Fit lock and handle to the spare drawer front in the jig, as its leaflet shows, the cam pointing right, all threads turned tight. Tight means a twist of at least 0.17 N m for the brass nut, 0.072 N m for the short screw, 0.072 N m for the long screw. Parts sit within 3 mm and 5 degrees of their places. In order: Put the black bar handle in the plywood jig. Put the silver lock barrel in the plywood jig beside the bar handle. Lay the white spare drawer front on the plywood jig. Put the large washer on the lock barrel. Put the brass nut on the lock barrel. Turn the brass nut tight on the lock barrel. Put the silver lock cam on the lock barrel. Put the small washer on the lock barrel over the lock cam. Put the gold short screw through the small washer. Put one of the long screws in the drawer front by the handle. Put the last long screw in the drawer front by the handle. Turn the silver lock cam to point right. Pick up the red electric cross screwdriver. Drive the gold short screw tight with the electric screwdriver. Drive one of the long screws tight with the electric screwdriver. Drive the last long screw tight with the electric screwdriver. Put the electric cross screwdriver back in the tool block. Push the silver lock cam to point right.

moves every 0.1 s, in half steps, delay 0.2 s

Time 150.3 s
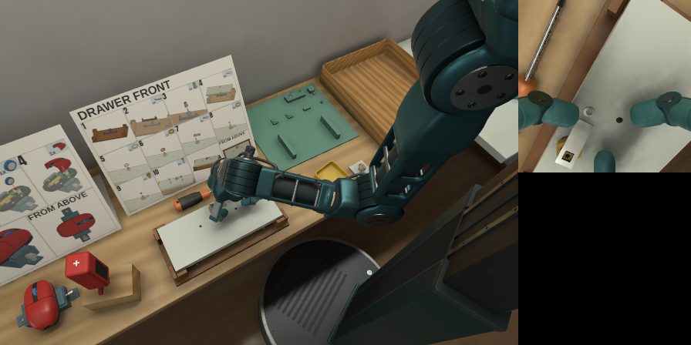C558 R489696341500600500549500413046t500468636i527516636m473516636e562649320

R500510500
R500506500
hold
hold
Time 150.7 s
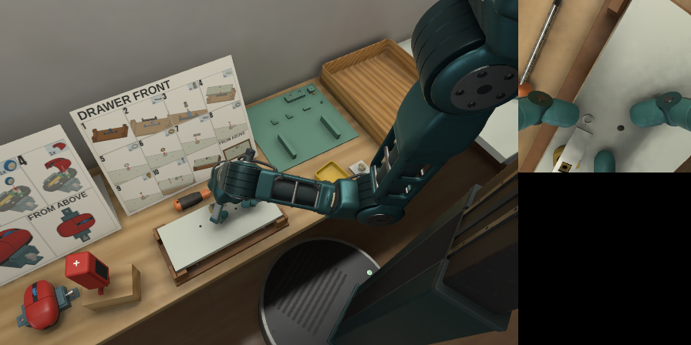C558 R489698341500600500549500413046t500469636i527516636m473516636e562649320

Rt500504500i495497500m504497500
Rt500510500i491495500m509495500
Rt500510500i490494500m510494500
Rt500505500i496498500m504497500
Rt500500499i498499499m502499499
Rt500501499i497498498m503498498
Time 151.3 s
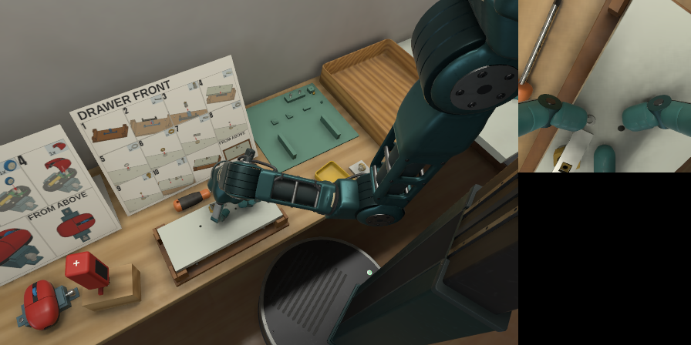C558 R489698341500600500549500413033t500475636i521512636m478512636e562649320

hold
Rt500502500
Rt500502500i498499500m502499500
Rt500502500i498499500m502499500
